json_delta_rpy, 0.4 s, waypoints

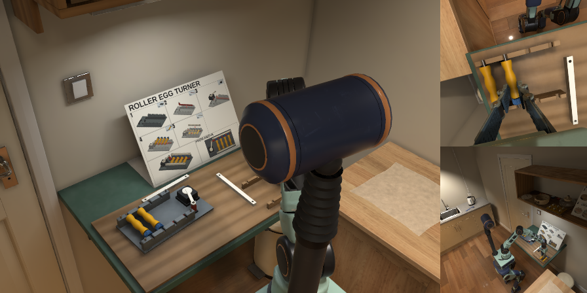R 439 -318 44, 0 0 -100, -6 100 0, 20. Camera -390 561 1030, 64 -49 -59, -60 -80 1

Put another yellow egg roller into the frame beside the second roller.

{"arm": {"position": {"x": -1.0, "y": -0.1, "z": 9.0}, "grip": 0.08}}
